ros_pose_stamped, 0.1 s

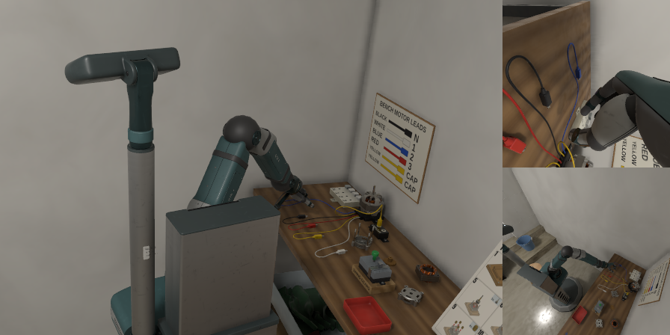R 362 -576 71, -20 -73 -65, 96 -27 1, 14, tips 15 26 124, 15 67 125, 6 43 74. Base. Camera -1005 475 943, 79 -46 -40, -48 -88 7
pose: {position: {x: 0.3622, y: -0.5761, z: 0.0714}, orientation: {x: 0.724, y: 0.550, z: -0.329, w: 0.254}}
gripper: {position: 0.0143}
thumb: {thumb_x: 0.0150, thumb_y: 0.0258, thumb_z: 0.1245}
index: {index_x: 0.0152, index_y: 0.0671, index_z: 0.1253}
middle: {middle_x: 0.0059, middle_y: 0.0432, middle_z: 0.0741}
base: {forward: 0.0000, left: 0.0000, turn_left: 0.000}

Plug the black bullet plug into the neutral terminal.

pose: {position: {x: 0.3657, y: -0.5735, z: 0.0702}, orientation: {x: 0.717, y: 0.556, z: -0.334, w: 0.257}}
gripper: {position: 0.0144}
thumb: {thumb_x: 0.0152, thumb_y: 0.0258, thumb_z: 0.1244}
index: {index_x: 0.0150, index_y: 0.0673, index_z: 0.1252}
middle: {middle_x: 0.0062, middle_y: 0.0432, middle_z: 0.0733}
